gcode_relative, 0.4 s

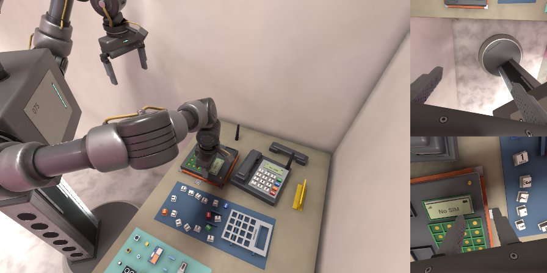R 592 -122 69, -1 4 -100, -56 -83 -2, 43. L 376 71 394, 0 0 -100, -76 -65 0, 110. Base. Camera 495 -614 754, 12 69 -71, 98 -19 -1

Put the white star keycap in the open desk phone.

T1 G91 G1 X-59.2 Y-38.7 Z-21.1 A-1.9 B-0.8 C5.0 S18.8
